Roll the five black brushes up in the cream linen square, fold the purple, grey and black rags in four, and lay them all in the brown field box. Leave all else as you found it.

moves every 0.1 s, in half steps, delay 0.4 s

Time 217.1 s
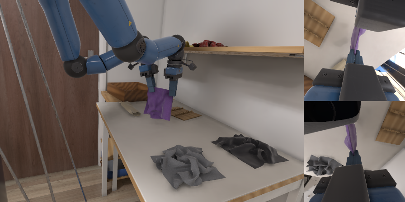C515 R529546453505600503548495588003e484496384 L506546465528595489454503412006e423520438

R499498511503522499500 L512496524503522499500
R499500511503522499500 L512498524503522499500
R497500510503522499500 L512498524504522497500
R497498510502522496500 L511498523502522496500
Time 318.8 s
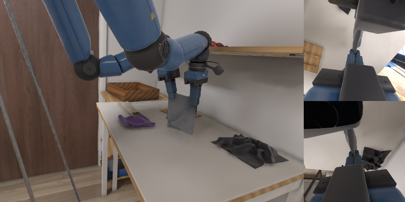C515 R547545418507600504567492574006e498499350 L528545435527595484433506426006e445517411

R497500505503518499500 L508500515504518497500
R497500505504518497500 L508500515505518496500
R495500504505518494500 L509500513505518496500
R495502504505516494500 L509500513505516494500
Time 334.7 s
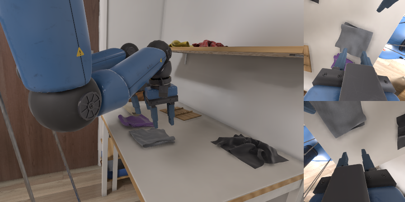C515 R517558388517598508596481520044e471521315 L499557419531595494423522440044e409522393

R545490487505532503500 L539490495503466508500
R544490489504532505500 L539490495503466508500
R541488490503530504500 L539490495504468506500
R541490490504528502500 L537490494504470506500
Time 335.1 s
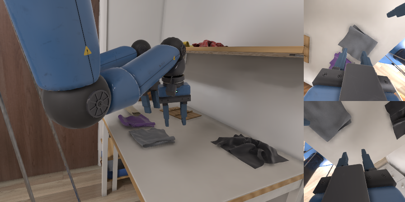C515 R526555386517598508599483497044e474520317 L508555418526597504439520423044e417522397

R539490489504526500500 L535490493500472504500
R539490489506524501500 L537490494497474501500
R540490491506526501500 L537490494495474497500
R543490491506528501500 L541490494494474495500
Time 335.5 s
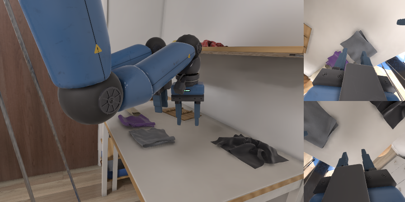C515 R536553383516599507595486474044e479519319 L516553417518598512459519411044e429521399

R544492489506528501500 L544490493492472494500
R547490488506530501500 L547490492492470494500
R549490487509530500500 L549490491492470494500
R549490487509530500500 L551490492491470491500
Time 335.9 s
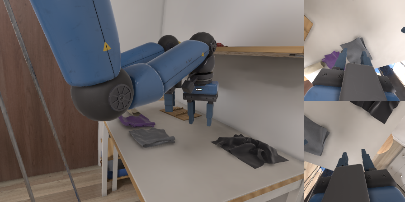C515 R545551381516598508588489454044e483518320 L524551416515598513478516404044e439520400

R551490488506530501500 L548490493491470491500
R548490489506530501500 L547490492492472494500
R546490490507528499500 L546490494492474494500
R541492490507526499500 L546490494492474494500
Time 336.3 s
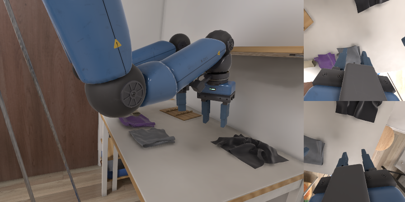C515 R554549378517598510578493437044e488516322 L534549414517598511499512401044e448517400

R539492489506524501500 L540492496494476495500
R536492491506522501500 L534492495496480495500
R530492493504518500500 L529494497496482495500
R523494494503514499500 L524494497496486495500
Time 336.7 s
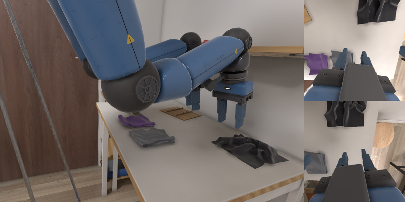C515 R566547376519597511559497420044e493514323 L546547413520598509523504403044e457513401

R516496495503510499500 L517496497497490496500
R511498497502508501500 L510496498499494497500
L504498500
hold
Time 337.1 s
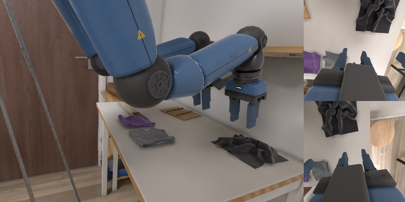C515 R574545374520597512546501411044e498512324 L553545412522597508538499408044e463510401

hold
hold
hold
L498500499
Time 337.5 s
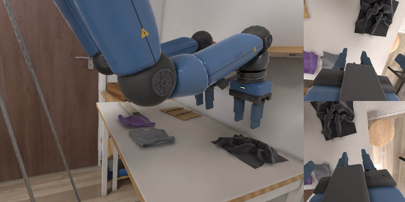C515 R576545373521597512542502409044e500511324 L555545412523597508542498409044e465509401

R500506500e500508500 L498508499e500508500
R500520500e500522500 L500522500e502522501
R500536500e500536500 L500536500e502536501
R500548500e498542499 L500546500e500542500
R500552500e496544498 L500552500e497542501
R500544500e498542499 L500546500e500540500
